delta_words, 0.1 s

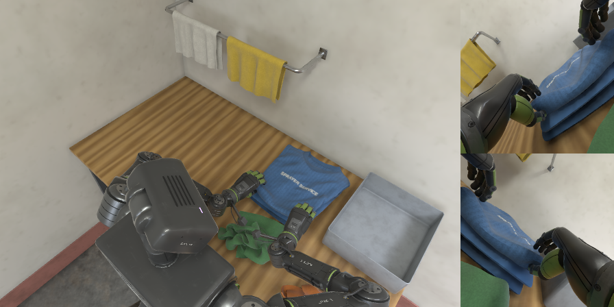R 260 1040 577, 43 73 52, 32 -67 67, 34, tips 14 22 124, 21 72 125, 4 72 125, -13 72 121, -28 75 109. L 112 1044 708, 44 75 50, -61 65 -44, 34, tips 15 -22 124, 21 -72 125, 4 -72 125, -13 -72 121, -28 -74 109. Base. Camera 1924, 0 76 65, 100 0 0

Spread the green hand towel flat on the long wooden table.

R left 4 up 1 near 5 tipaway 0 open 7t500497500i500504500m500504500r500504500l500503500 L left 4 up 2 near 6 tipaway 0 open 7t500504500i500496500m500496500r500496500l500496500 B500500500
